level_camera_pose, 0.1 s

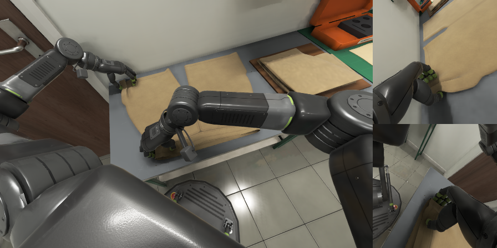R -121 436 142, 0 100 1, -97 1 -24, 54, tips 14 13 124, 21 82 125, 4 82 125, -13 83 122, -28 84 109. L -319 436 466, 1 100 1, -90 1 -44, 44, tips 15 -21 124, 21 -78 125, 4 -80 125, -12 -79 122, -27 -81 109. Base. Head 29 52. Camera 452, -7 87 49, 100 8 0
R470609286500600501403501476054t500500500i500500500m500500500r500500500l500500500 L420609367501600501410501456044t500500500i500500500m500500500r500500500l500500500 B500500500 E500500

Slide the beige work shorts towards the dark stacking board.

R471610286500600500403500476040t502515499i500493499m500497499r500495500l500497500 L420610367500600500410500456051t499507500i500499500m500501500r500499500
